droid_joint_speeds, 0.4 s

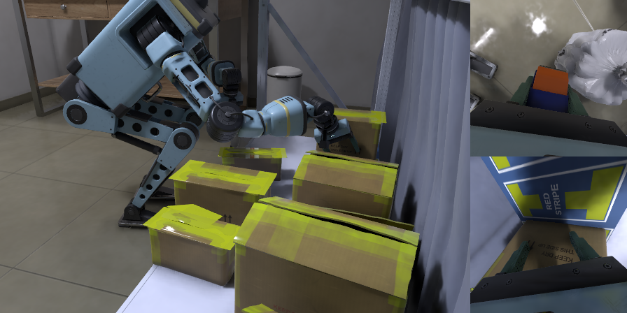R joints 86 28 -38 77 45 -61 -55, 753 -218 379, 51 29 -81, -86 25 -45, 80. L joints 50 55 -47 136 35 -104 -7, 327 293 332, -8 21 -97, 93 37 0, 58. Torso joints 30. Base. Camera 444 -1464 899, -5 92 -40, 100 5 0

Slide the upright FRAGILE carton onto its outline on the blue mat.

[0.12, -0.24, -0.08, -0.17, -0.15, 0.00, 0.09, 0.27, 0.00, 0.00, 0.00, 0.00, 0.00, 0.00, 0.00, 0.57, 0.000, 0.000, 0.000, 0.000]
